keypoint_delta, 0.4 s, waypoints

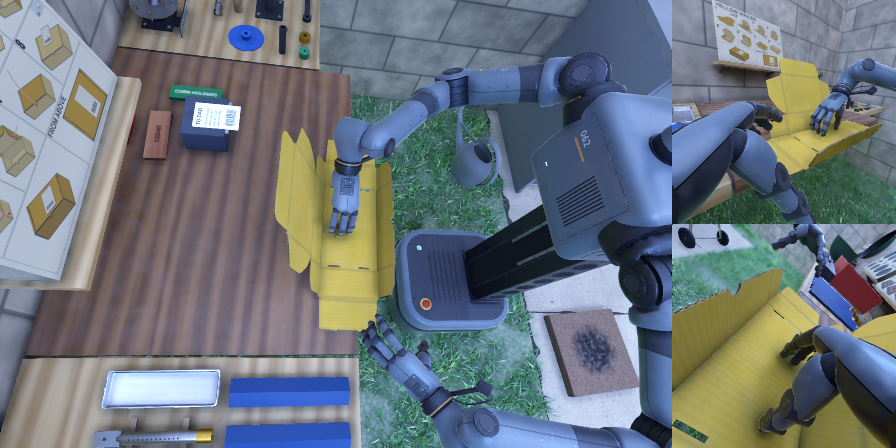R 159 858 389, -1 100 -2, -1 -2 -100, 81, tips 16 -3 123, 28 94 125, 6 94 124, -17 95 121. L 271 797 83, 0 63 78, 89 35 -29, 96, tips 17 25 116, 30 -116 118, 6 -117 119, -19 -117 115. Base. Camera 1636, 15 91 38, 99 -16 0

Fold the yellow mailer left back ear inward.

R499511504502501492503499501t500503500i500500500m500500501r500500500 L438515511485468539465500480t500491504i498521507m500520505r502519506 B500500500
